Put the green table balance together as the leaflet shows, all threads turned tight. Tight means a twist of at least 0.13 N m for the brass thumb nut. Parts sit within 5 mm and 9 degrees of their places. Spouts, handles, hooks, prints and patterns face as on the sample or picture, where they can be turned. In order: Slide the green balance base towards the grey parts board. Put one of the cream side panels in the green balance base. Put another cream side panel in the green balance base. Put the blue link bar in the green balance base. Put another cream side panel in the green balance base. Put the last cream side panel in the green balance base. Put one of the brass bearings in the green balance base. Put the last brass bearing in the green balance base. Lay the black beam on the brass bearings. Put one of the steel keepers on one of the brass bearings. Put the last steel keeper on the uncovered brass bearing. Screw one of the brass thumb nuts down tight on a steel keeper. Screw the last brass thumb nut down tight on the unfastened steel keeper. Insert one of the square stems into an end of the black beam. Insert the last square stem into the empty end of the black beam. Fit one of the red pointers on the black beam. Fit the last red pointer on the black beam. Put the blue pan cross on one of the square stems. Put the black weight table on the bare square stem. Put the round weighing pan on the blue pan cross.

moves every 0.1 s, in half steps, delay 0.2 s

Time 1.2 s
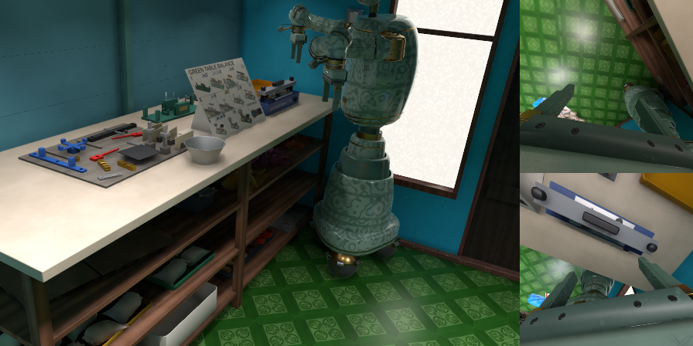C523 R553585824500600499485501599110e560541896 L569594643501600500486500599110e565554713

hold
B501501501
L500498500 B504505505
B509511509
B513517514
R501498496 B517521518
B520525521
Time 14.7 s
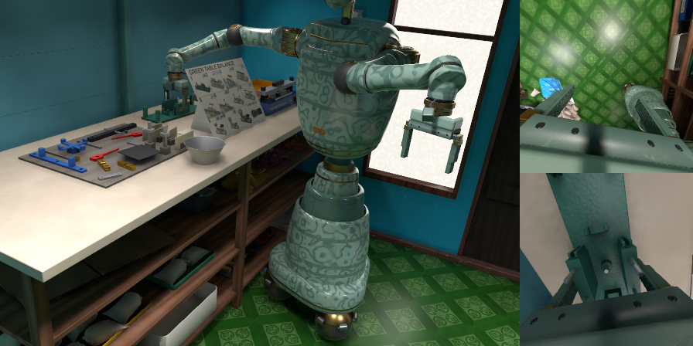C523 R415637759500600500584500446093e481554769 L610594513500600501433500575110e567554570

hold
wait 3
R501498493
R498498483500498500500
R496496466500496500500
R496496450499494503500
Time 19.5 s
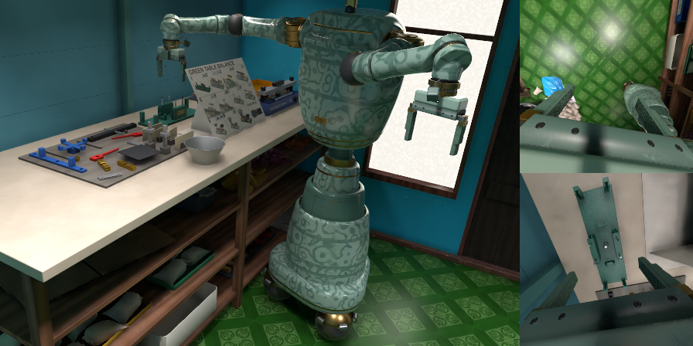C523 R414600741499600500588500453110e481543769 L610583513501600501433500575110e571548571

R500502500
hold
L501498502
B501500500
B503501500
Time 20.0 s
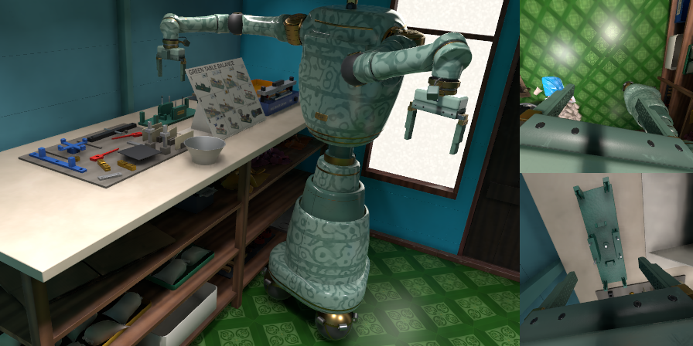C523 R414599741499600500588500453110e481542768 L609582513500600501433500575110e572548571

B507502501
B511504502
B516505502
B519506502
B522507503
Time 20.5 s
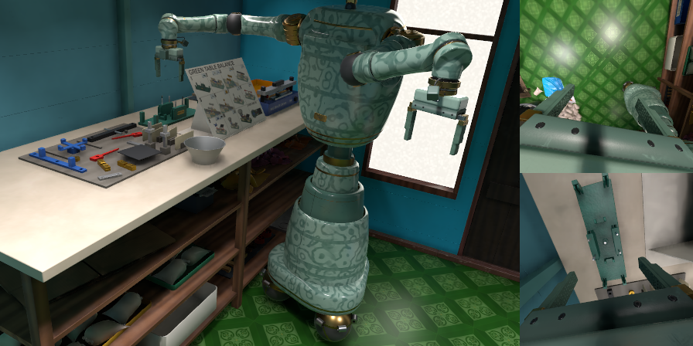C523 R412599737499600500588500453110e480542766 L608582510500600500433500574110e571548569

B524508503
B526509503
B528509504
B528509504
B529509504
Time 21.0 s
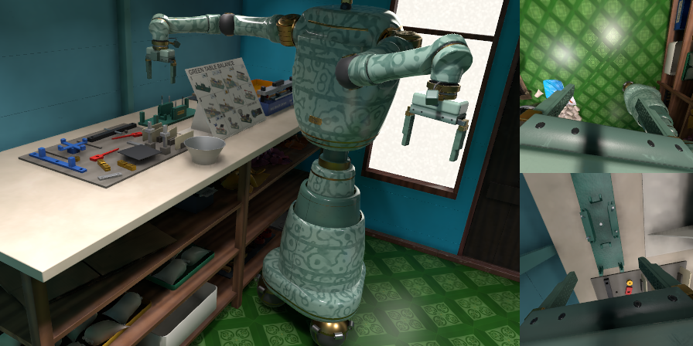C523 R405599724499600500589500454110e473542754 L604582499500600501432500574110e566548558

B527509503
B527509504
B525508503
B522507503
B519507502
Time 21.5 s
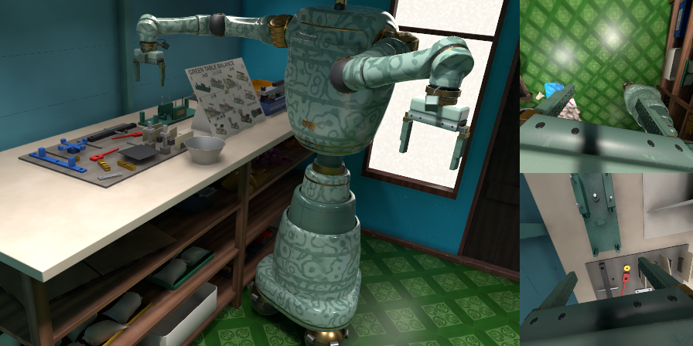C523 R397599708499600500589500455110e464542739 L599582486500600501431500573110e560548544

B516506502
B513504502
B509502502
hold
hold
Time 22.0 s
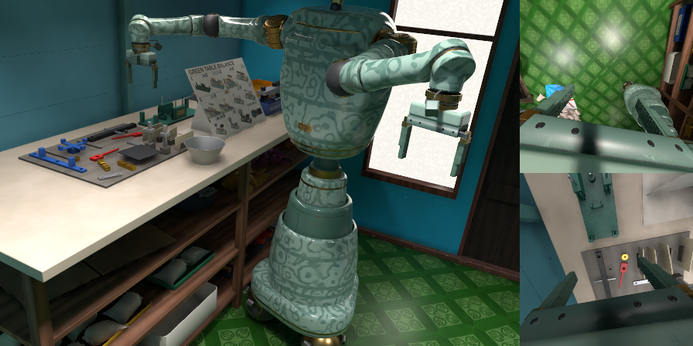C523 R392599698499600500590501456110e458542729 L596582478500600501431500572110e556548535

hold
hold
hold
hold
hold
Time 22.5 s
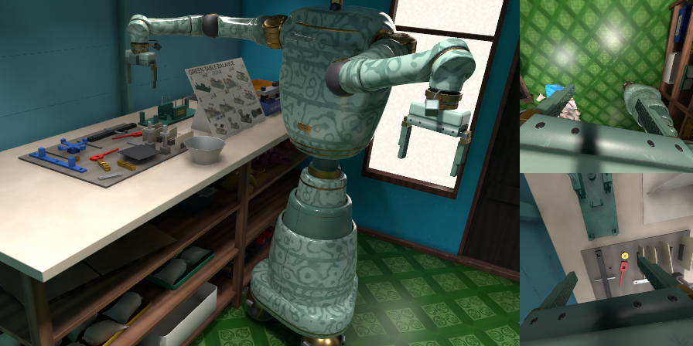C523 R392599698499600500590501456110e458542728 L595582478500600501431500572110e556548534

R507508492500500500460
R514520478500500500460
R523538460500502500460
R533552444500502500460
R543566428500502500460
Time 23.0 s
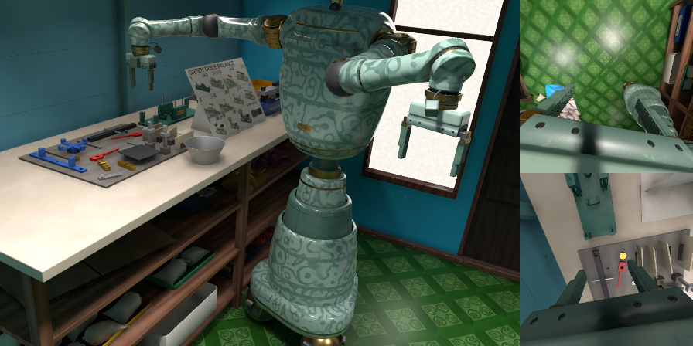C523 R393602695499600500590501456070e458542728 L595582478500600501431500572110e556548534

R548574419500502500486
R547572422
R540562434500502500500
R530544452
R518528469
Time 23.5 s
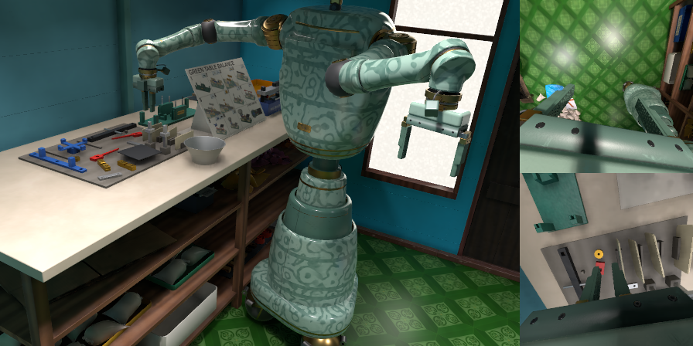C523 R403618678500600501589500454021e456547725 L595582478500600501431500572110e556548534

R509512487
hold
R500498500
hold
hold
hold
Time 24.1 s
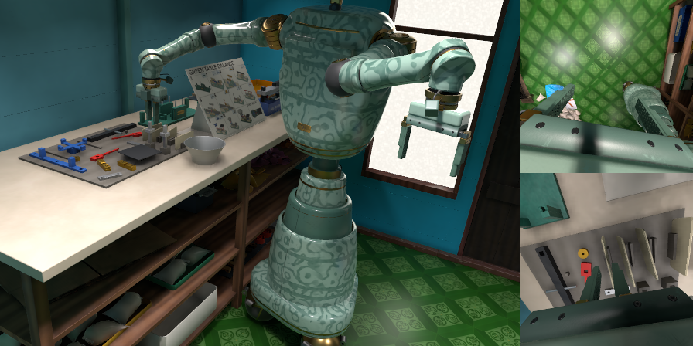C523 R408625670500600500589500454021e455550722 L595582478500600501431500572110e556548534

hold
Re497486499
hold
Re497482499
R501498502e496482497
Re496478497
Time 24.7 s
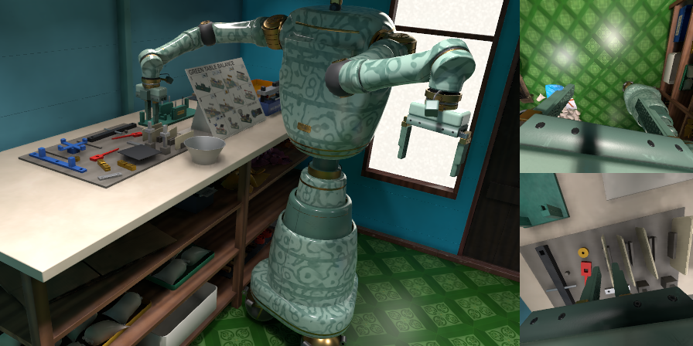C523 R408625670500600500589500453021e454549721 L595582478500600501431500572110e556548534

Re496480495
R498498501
Re496488495
R501500502
hold
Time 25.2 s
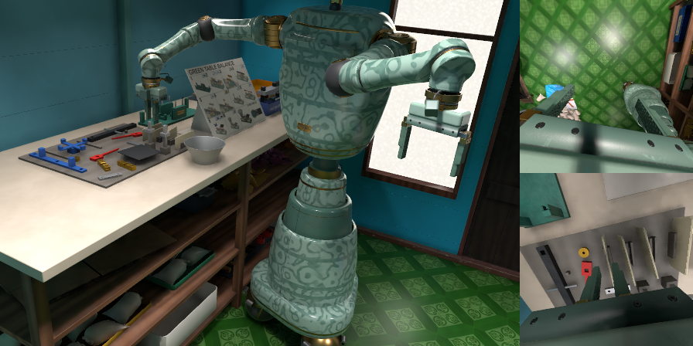C523 R408625670500600500588500453021e453544720 L595582478500600501431500572110e556548534

hold
hold
R501506502
R503512501
R503522501
R503530501
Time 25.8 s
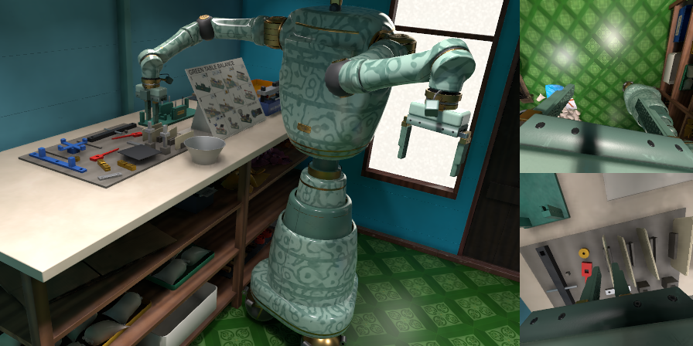C523 R408626671500600500588500453021e453543720 L595582478500600501431500572110e555548534

R503534501
R500532500
R500524500
R502514499
R503506501
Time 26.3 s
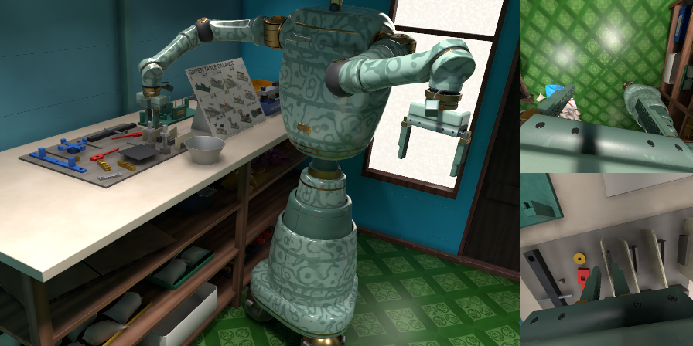C523 R408633671500600500588500453021e452545718 L595582478500600501431500572110e555548534

hold
hold
R500498500500502500479
hold
hold
hold
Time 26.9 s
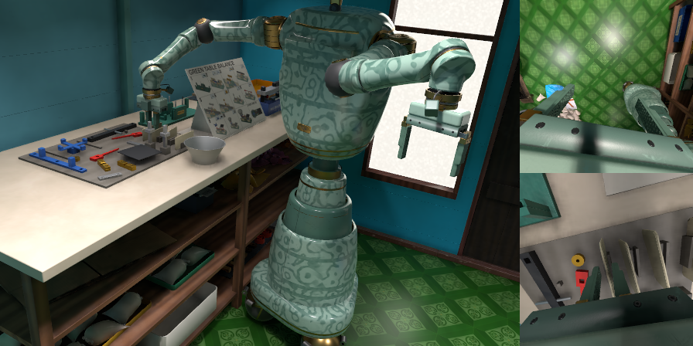C523 R408635671500600500588500453018e451546717 L595582478500600501431500572110e555548534

hold
hold
hold
R499492503
R499480503
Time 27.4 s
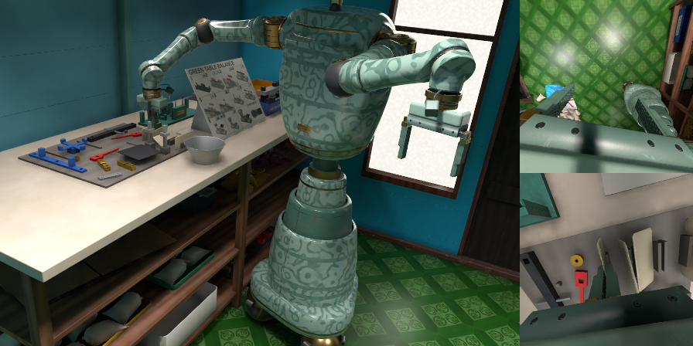C523 R408635670501600500588499453003e451546717 L595582478500600501431500572110e555548534

R498462501
R497448504
R498438510
R503434521
R507440543
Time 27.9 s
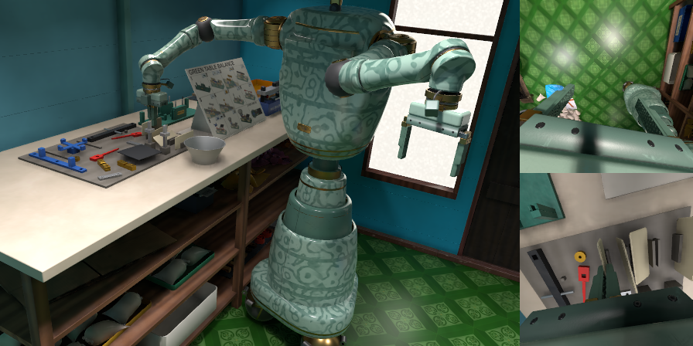C523 R408628671500600500588500453003e452544720 L595582478500600501431500572110e555548534

R509452569
R512464599
R514472617
R514476626
R514478626
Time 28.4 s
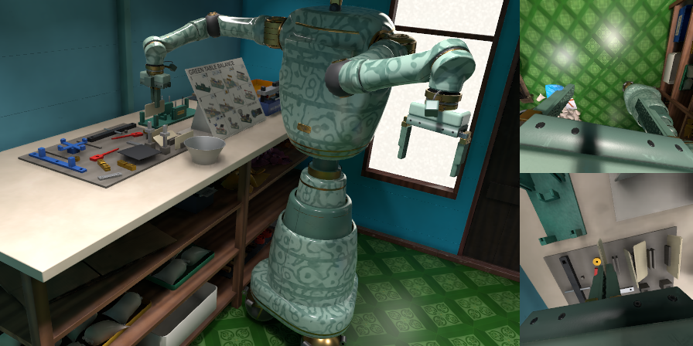C523 R410615685500600500588500453003e461541732 L595582478500600501431500572110e555548534

R515478628
R516478630
R515480628500502500500e556500538
R514484631
R513492629
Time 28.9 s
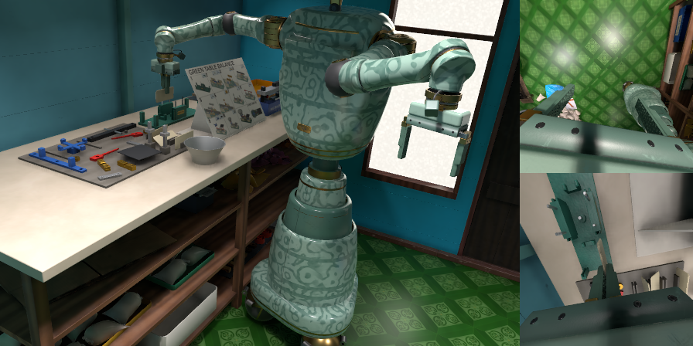C523 R413609718499600500588500453003e478539747 L595582478500600501431500572110e555548534

R515498628
R514504622
R513512616e507508505
R510526595
R507538570
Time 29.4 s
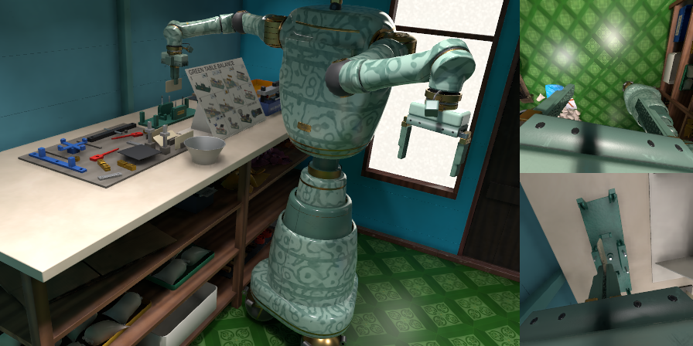C523 R416608752499600499588500452003e488538753 L595582478500600501431500572110e556548534

R504544540
R502544517
R500534504
R501520502
R500510500
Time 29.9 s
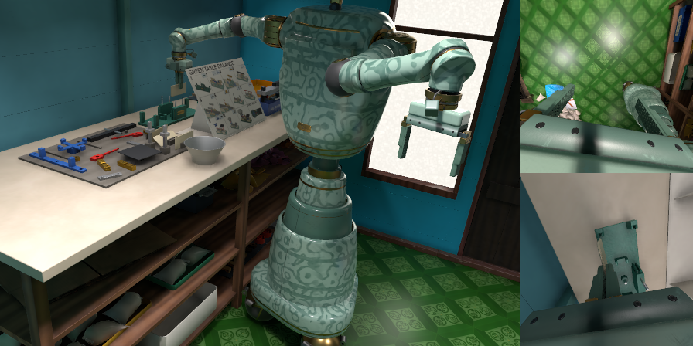C523 R418618768499600500588501452003e486542752 L595582478500600501431500572110e556548534

hold
hold
R502498499
hold
hold
hold
